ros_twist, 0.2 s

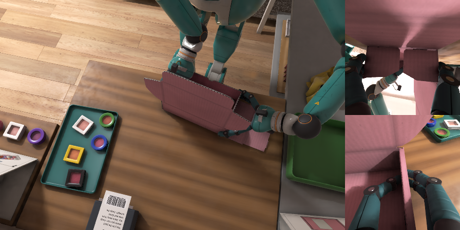R 472 36 26, 76 -5 -65, -4 -100 2, 3, tips 0 -8 143, 12 12 146, -12 12 146. L 436 255 38, -2 -83 -55, 100 -2 -2, 126, tips 0 81 141, 12 -82 142, -12 -85 139. Base. Camera 822 241 817, -34 -19 -92, -46 89 -1

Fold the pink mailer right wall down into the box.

right_twist: {linear: {x: 0.002, y: 0.012, z: 0.016}, angular: {x: 0.01, y: 0.08, z: 0.02}}
right_gripper: {position: 0.000}
right_thumb: {thumb_x: 0.000, thumb_y: -0.065, thumb_z: 0.033}
right_index: {index_x: 0.000, index_y: 0.062, index_z: 0.023}
right_middle: {middle_x: 0.000, middle_y: 0.065, middle_z: 0.025}
left_twist: {linear: {x: 0.000, y: 0.000, z: 0.000}, angular: {x: 0.00, y: 0.00, z: 0.00}}
left_gripper: {position: 0.126}
left_thumb: {thumb_x: 0.000, thumb_y: 0.005, thumb_z: 0.001}
left_index: {index_x: 0.000, index_y: 0.000, index_z: 0.000}
left_middle: {middle_x: 0.000, middle_y: -0.007, middle_z: -0.002}
cmd_vel: {linear: {x: 0.000, y: 0.000}, angular: {z: 0.00}}
